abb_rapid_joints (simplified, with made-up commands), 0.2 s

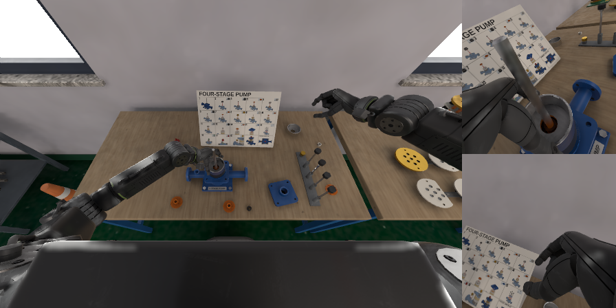R joints 50 86 -56 120 68 -23 50, 518 -280 1192, 30 50 -81, 94 0 34, 18, tips 13 18 105, 13 61 106, 6 37 62, -9 34 56, -18 33 50. L joints 26 40 -53 105 49 -48 24, 453 72 939, -16 -30 -94, -87 50 0, 81, tips 13 10 103, 20 -89 104, 5 -89 105, -8 -33 55, -18 -33 50. Torso joints 881. Base. Head 0 57. Camera 123 -1 1537, 54 0 -84, 0 -100 0
T_ROB_R: MoveAbsJ [49.9,85.7,-56.5,120.0,67.7,-23.0,50.1], v10, fine, tool0;
T_ROB_R: g_MoveTo 17.8;
T_ROB_R: Set_thumb [13.1,18.3,104.6];
T_ROB_R: Set_index [13.0,60.6,105.7];
T_ROB_R: Set_middle [5.6,36.8,62.2];
T_ROB_R: Set_ring [-8.6,33.6,55.7];
T_ROB_R: Set_little [-17.6,33.1,50.0];
T_ROB_L: MoveAbsJ [26.2,40.0,-52.9,105.1,48.6,-48.0,24.4], v10, fine, tool0;
T_ROB_L: g_MoveTo 80.6;
T_ROB_L: Set_thumb [12.6,10.4,103.2];
T_ROB_L: Set_index [20.3,-89.2,104.3];
T_ROB_L: Set_middle [5.1,-88.9,105.0];
T_ROB_L: Set_ring [-8.3,-33.4,55.1];
T_ROB_L: Set_little [-17.9,-32.9,49.9];
Set_torso [880.7];
Set_base [0.0,0.0,0.0];
Set_head [0.0,57.2];

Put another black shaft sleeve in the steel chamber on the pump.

T_ROB_R: Set_thumb [12.9,18.2,104.6];
T_ROB_R: Set_middle [5.6,36.8,62.4];
T_ROB_R: Set_ring [-8.7,34.2,54.8];
T_ROB_R: Set_little [-17.3,33.2,50.2];
T_ROB_L: MoveAbsJ [28.0,41.6,-51.5,109.0,50.0,-51.8,26.3], v150, fine, tool0;
T_ROB_L: Set_thumb [12.6,11.0,103.3];
T_ROB_L: Set_index [19.8,-88.9,104.5];
T_ROB_L: Set_middle [5.0,-89.1,105.0];
T_ROB_L: Set_ring [-8.6,-33.6,54.2];
T_ROB_L: Set_little [-17.7,-32.9,50.2];
Set_base [-0.2,0.1,0.0];
